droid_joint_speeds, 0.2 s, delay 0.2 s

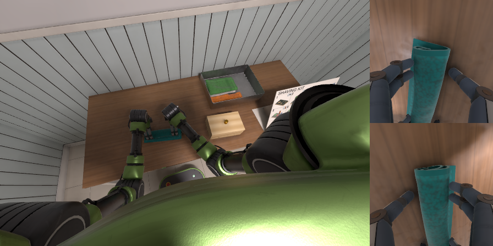R joints -25 2 98 -12 -81 -146, 442 -56 31, -30 5 -95, -94 15 30, 62, tips 0 -40 146, 12 39 147, -12 39 147. L joints -17 3 97 -5 -78 -168, 465 105 30, -30 3 -95, 95 -8 -30, 62, tips 0 40 146, 12 -39 147, -12 -39 147. Torso joints 726. Base. Camera 92 -19 859, 41 -13 -90, -31 -95 0

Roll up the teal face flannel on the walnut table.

[-0.02, -0.02, 0.01, -0.04, 0.04, 0.02, 0.64, 0.000, 0.039, -0.010, 0.000, -0.031, -0.005, 0.000, -0.031, -0.005, -0.01, -0.02, 0.01, -0.02, 0.02, 0.00, 0.64, 0.000, -0.045, -0.005, 0.000, 0.031, -0.005, 0.000, 0.031, -0.005, 0.000, 0.000, 0.000, 0.00]
